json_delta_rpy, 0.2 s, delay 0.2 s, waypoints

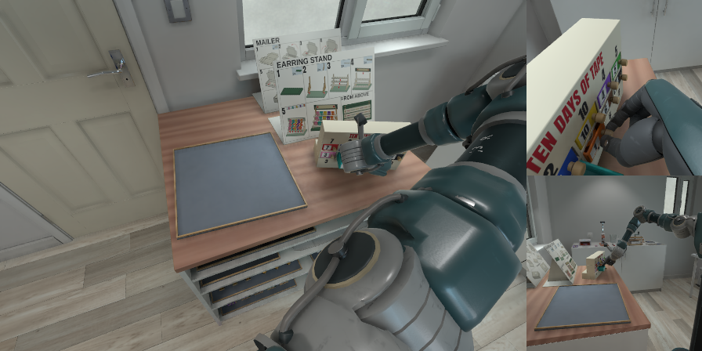R 196 -708 886, 39 -52 -76, -80 -61 1, 0, tips 17 36 124, 16 55 126, 7 45 63, -10 43 56, -22 42 51. Base. Head -50 48. Camera 102 -68 1421, 43 -51 -74, -77 -64 0

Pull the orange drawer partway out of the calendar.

{"arm": {"position": {"x": -6.4, "y": 7.7, "z": 0.0}, "rotation": {"roll": 0.9, "pitch": -0.3, "yaw": -0.2}, "thumb": {"thumb_x": 1.7, "thumb_y": 25.8, "thumb_z": -11.4}, "index": {"index_x": 6.0, "index_y": -28.1, "index_z": -14.1}, "middle": {"middle_x": 0.0, "middle_y": 0.0, "middle_z": -0.2}, "ring": {"ring_x": -0.1, "ring_y": 0.5, "ring_z": -0.3}, "little": {"little_x": 0.7, "little_y": -0.9, "little_z": 0.8}}, "base": {"forward": 0.1, "left": -0.1, "turn_left": 0.0}, "head": {"pan": 0.4, "tilt": 0.0}}
